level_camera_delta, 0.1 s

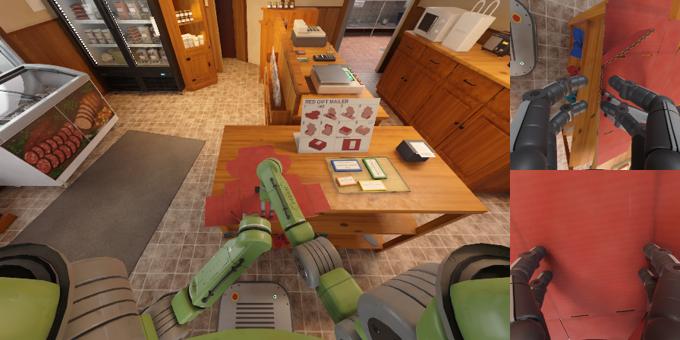R 52 727 378, 0 100 0, 1 0 -100, 120, tips 19 -68 147, 18 68 147, -18 68 147, -18 -68 147. L -13 655 235, -5 91 40, -14 -41 90, 24, tips 18 24 145, 18 -16 144, -18 -17 144, -18 16 144. Base. Head 0 52. Camera 1603, 0 78 62, 100 0 0

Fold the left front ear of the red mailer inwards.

R500519496500502499485t501501500i500493502m500489503r500507502 L497524516500500499515t500504501i500488503m500488503r500512503 B500500500
